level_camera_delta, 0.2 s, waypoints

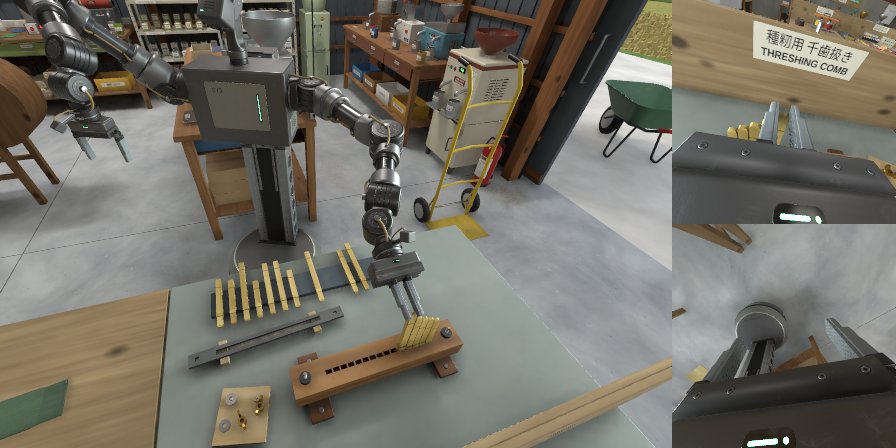R -697 499 841, 0 100 0, -100 0 9, 110. L 172 551 338, 29 29 -91, -95 1 -30, 15. Base. Camera 769, 2 67 74, 100 -3 0

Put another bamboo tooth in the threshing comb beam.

R500500500 L500506501500500500485 B500500500
